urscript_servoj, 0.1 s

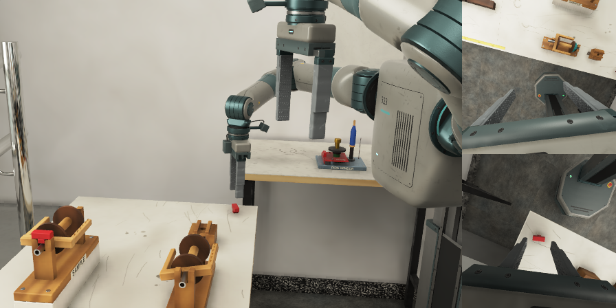R joints 89 81 -103 131 -100 79 48, 402 -423 926, 0 0 -100, -4 100 0, 62. L joints 121 44 -81 120 -54 104 -91, 424 199 1279, 0 0 -100, 13 -99 0, 128. Torso joints 747. Base. Camera 697 1009 1461, -18 -94 -28, -98 18 3
servoj([1.5480, 1.4212, -1.7974, 2.2944, -1.7439, 1.3830, 0.8464]) # right
rq_move(131) # right
servoj([2.1151, 0.7722, -1.4074, 2.0927, -0.9480, 1.8158, -1.5825]) # left
rq_move(0) # left
set_torso([0.747])
set_base([0.000, 0.000, 0.0000])

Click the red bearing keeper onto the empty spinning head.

servoj([1.5429, 1.4192, -1.8000, 2.2923, -1.7492, 1.3774, 0.8473]) # right
set_base([0.000, 0.000, 0.0002])
